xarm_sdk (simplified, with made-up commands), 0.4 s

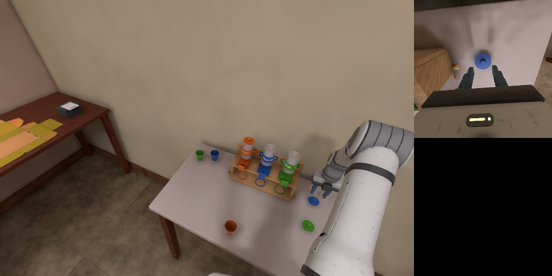R 609 -260 73, -1 0 -100, -27 -96 0, 42. Base. Camera 7 166 856, 75 14 -65, 19 -98 0
arm.set_servo_cartesian([609.3, -259.7, 72.9, 179.9, 0.5, -15.8])
arm.set_gripper_position(324)
base.move(0.0, 0.0, 0.0)

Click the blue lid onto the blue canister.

arm.set_servo_cartesian([608.9, -259.9, 32.8, 179.9, 0.5, -15.8])
